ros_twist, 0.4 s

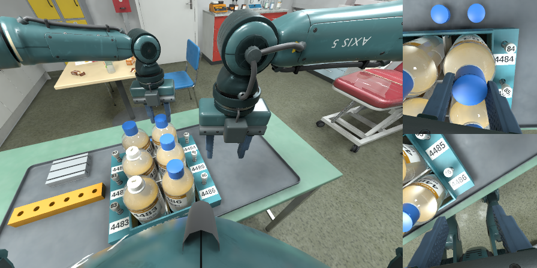R 321 -52 265, 0 0 -100, 1 -100 0, 56. L 499 129 213, 1 0 -100, 9 -100 0, 39. Base. Head 0 45. Camera 110 0 529, 71 0 -71, 0 -100 0

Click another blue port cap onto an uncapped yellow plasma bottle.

right_twist: {linear: {x: 0.000, y: 0.000, z: 0.000}, angular: {x: 0.00, y: 0.00, z: 0.00}}
right_gripper: {position: 0.056}
left_twist: {linear: {x: 0.000, y: 0.000, z: 0.008}, angular: {x: 0.00, y: -0.02, z: 0.00}}
left_gripper: {position: 0.056}
cmd_vel: {linear: {x: 0.000, y: 0.000}, angular: {z: 0.000}}
head: {pan: 0.00, tilt: 0.00}
